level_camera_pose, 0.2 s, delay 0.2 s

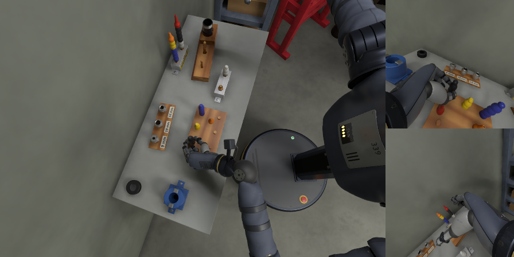R 86 420 508, -79 46 -40, -40 10 91, 96, tips 15 -12 123, 21 106 124, 4 106 125, -13 107 122, -28 104 102. L -59 694 150, -30 60 74, 94 3 35, 7, tips 15 -30 125, 15 -62 126, 7 -43 74, -10 -40 66, -22 -39 59. Camera 763, -8 96 27, 100 8 0
R522605377421546460460510591096t500500500i500500500m500500500r500500500l500500500 L485674287470560574594503535007t500500500i500500500m500500500r500500500l500500500

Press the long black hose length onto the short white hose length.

L485669288470560574594503535000t501486495i502513496m500500497r500500497l501499497
